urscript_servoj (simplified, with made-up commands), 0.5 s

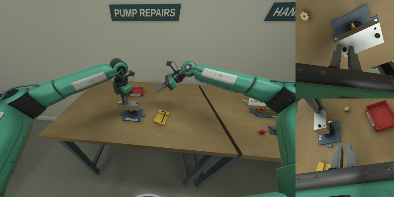R joints 96 48 -92 95 -55 52 -42, 654 -121 982, 14 74 -65, 98 -19 0, 8. L joints 91 26 -81 92 -89 99 19, 610 84 939, 0 0 -100, -72 -69 1, 15. Torso joints 517. Camera 142 -9 1321, 78 -7 -62, -9 -100 0
right: servoj([1.6787, 0.8302, -1.6099, 1.6529, -0.9651, 0.9007, -0.7389])
right: rq_move(236)
left: servoj([1.5911, 0.4580, -1.4123, 1.6000, -1.5460, 1.7343, 0.3347])
left: rq_move(220)
set_torso([0.517])

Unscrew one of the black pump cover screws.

right: rq_move(234)
left: servoj([1.5930, 0.4596, -1.4151, 1.5988, -1.5431, 1.7294, -0.8827])
